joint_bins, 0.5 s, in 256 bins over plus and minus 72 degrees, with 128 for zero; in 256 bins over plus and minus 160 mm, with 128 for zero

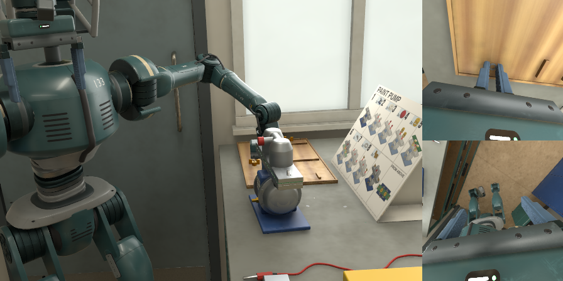R joints 155 37 -112 103 -37 100 -119, 319 -148 426, 0 0 -100, 0 -100 0, 110. L joints 80 102 -102 111 -96 69 141, 284 509 20, 0 0 -100, 75 67 0, 14. Torso joints 409. Base. Camera 1057 -465 558, -69 65 -31, 70 71 -6

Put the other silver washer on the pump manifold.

128 128 128 128 128 128 128 255 142 135 142 134 135 155 126 18 129 128 128 128
